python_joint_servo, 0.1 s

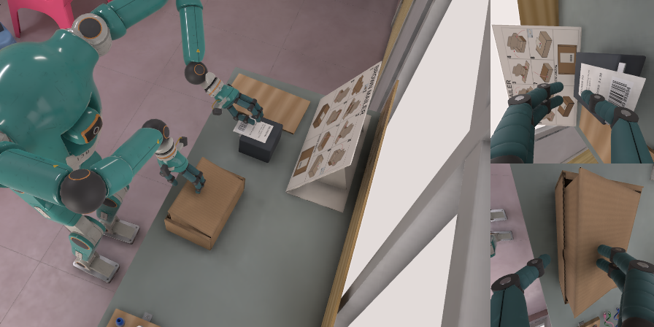R joints 125 39 -100 112 82 -67 101, 461 -1 99, 33 0 -94, 94 -1 33, 70, tips 0 -42 145, 12 46 146, -12 45 146. L joints 93 89 -95 129 10 -52 102, 570 291 128, 88 -4 -48, -48 2 -88, 26, tips 0 22 145, 12 -21 147, -12 -21 146. Torso joints 442. Base. Camera 813 -632 1358, -14 52 -84, 93 36 6
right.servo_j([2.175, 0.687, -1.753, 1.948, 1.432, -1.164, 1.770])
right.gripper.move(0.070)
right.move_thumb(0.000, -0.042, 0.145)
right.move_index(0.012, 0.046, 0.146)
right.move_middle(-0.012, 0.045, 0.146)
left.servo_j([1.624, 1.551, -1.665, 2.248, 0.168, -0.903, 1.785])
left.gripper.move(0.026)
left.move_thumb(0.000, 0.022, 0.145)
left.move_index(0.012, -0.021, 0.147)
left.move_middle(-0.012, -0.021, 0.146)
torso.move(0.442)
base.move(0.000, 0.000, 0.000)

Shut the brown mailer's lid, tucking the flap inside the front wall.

right.servo_j([2.156, 0.675, -1.763, 1.958, 1.406, -1.156, 1.795])
right.gripper.move(0.054)
right.move_thumb(0.000, -0.043, 0.145)
right.move_index(0.012, 0.039, 0.147)
right.move_middle(-0.012, 0.039, 0.147)
left.servo_j([1.625, 1.552, -1.664, 2.249, 0.168, -0.904, 1.785])
left.gripper.move(0.027)
left.move_thumb(0.000, 0.022, 0.146)
